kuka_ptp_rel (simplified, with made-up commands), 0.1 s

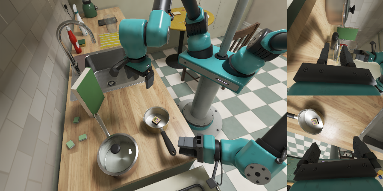R joints -26 44 81 -20 66 26, 676 -36 202, 0 0 -100, 16 -99 0, 94. L joints 16 47 85 78 55 -54, 720 240 80, 53 -81 -24, -2 -29 96, 33. Camera 920 319 587, -38 -54 -75, -75 65 -8

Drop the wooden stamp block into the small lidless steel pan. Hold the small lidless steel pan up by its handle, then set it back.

L: PTP_REL {A1 0.44, A2 -1.63, A3 0.61, A4 -0.85, A5 0.62, A6 1.14}
L: GRIP(73.1)
